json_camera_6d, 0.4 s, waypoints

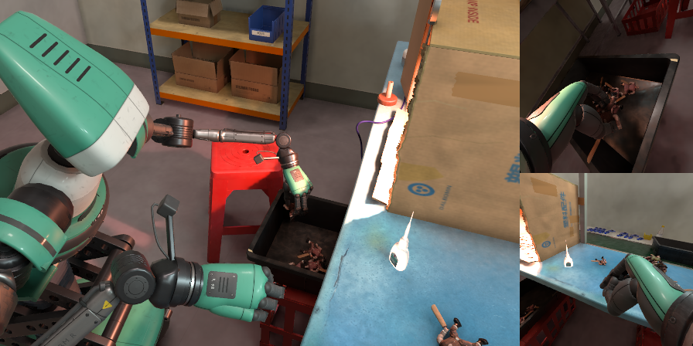R 11 178 697, 42 33 85, 91 -6 -42, 0, tips 21 44 80, 18 47 124, 6 43 75, -10 40 66, -22 38 59. L 106 112 1426, -4 79 61, -51 -54 66, 34, tips 15 -22 124, 23 -72 125, 7 -72 125, -10 -43 56, -22 -42 51. Camera 1493, 1 -78 -63
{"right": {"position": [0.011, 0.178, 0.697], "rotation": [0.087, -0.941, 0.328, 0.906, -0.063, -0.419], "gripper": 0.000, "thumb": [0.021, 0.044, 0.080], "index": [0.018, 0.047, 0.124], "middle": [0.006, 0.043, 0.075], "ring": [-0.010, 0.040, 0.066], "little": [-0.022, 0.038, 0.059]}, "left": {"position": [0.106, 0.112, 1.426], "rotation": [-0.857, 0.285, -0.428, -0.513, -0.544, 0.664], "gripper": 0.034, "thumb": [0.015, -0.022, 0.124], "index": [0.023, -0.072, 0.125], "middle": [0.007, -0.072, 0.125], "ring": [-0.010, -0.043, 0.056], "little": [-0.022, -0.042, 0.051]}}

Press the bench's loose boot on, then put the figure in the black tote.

{"right": {"position": [0.012, 0.179, 0.698], "rotation": [0.087, -0.941, 0.328, 0.906, -0.062, -0.419], "gripper": 0.000, "thumb": [0.021, 0.044, 0.080], "index": [0.017, 0.048, 0.125], "middle": [0.006, 0.044, 0.075], "ring": [-0.010, 0.040, 0.066], "little": [-0.022, 0.038, 0.059]}, "left": {"position": [0.104, 0.181, 1.481], "rotation": [-0.857, 0.283, -0.430, -0.512, -0.545, 0.664], "gripper": 0.019, "thumb": [0.017, -0.039, 0.120], "index": [0.022, -0.063, 0.124], "middle": [0.006, -0.064, 0.123], "ring": [-0.010, -0.042, 0.056], "little": [-0.022, -0.042, 0.051]}}
